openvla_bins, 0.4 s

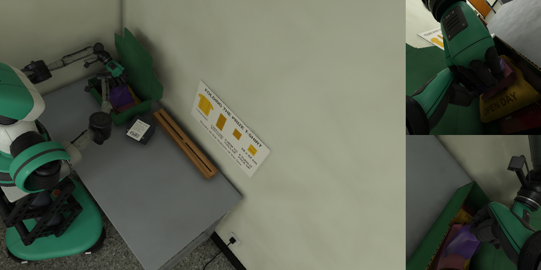R -509 -241 1767, 17 50 85, -56 -66 50, 0, tips 11 42 123, 17 56 125, 4 58 126, -13 51 122, -28 53 109. L -457 -285 1808, 19 57 80, -70 -50 52, 0, tips 16 -43 122, 20 -58 125, 3 -56 125, -12 -51 122, -27 -53 109. Base. Camera 1534, 19 -53 -82

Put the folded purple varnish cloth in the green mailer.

118 130 146 135 123 129 1 128 128 128 128 128 128 128 128 128 128 128 128 128 128 128 118 130 146 134 123 130 0 128 128 128 128 128 128 128 128 128 128 128 128 128 128 128 128 128 128
